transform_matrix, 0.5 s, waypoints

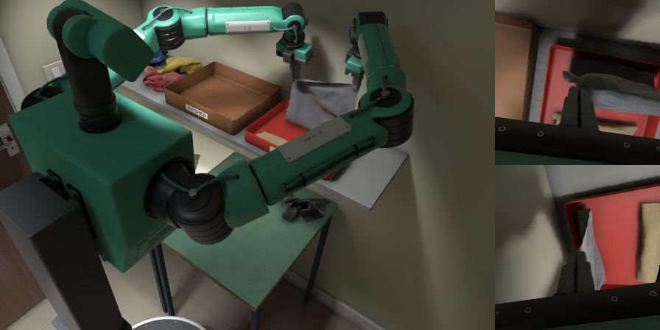R 777 -250 1398, 25 6 -97, -97 2 -25, 2. L 771 -37 1367, 28 -1 -96, 0 -100 1, 2. Base. Camera -263 -590 1960, 61 44 -66, 60 -80 3
right matrix: -0.003 -0.969 0.247 0.777 -0.998 0.019 0.059 -0.250 -0.062 -0.247 -0.967 1.398; gripper: 0.002
left matrix: 0.960 0.003 0.281 0.771 0.004 -1.000 -0.005 -0.037 0.281 0.006 -0.960 1.367; gripper: 0.002
base: 0.000 0.000 0.000

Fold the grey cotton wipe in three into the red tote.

right matrix: -0.003 -0.967 0.256 0.767 -0.998 0.019 0.061 -0.250 -0.064 -0.256 -0.965 1.388; gripper: 0.000
left matrix: 0.958 0.001 0.285 0.764 0.002 -1.000 -0.003 -0.037 0.285 0.004 -0.958 1.361; gripper: 0.000
